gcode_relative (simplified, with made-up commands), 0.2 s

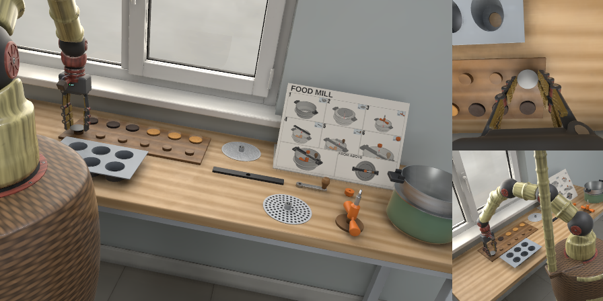R 547 476 46, 0 -1 -100, -47 89 0, 50. Base. Camera -222 -603 668, 76 46 -47, 57 -81 13

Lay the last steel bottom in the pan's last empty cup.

G91 G1 X-7.2 Y-9.8 Z20.2 A0.0 B0.0 C0.0 S48.8
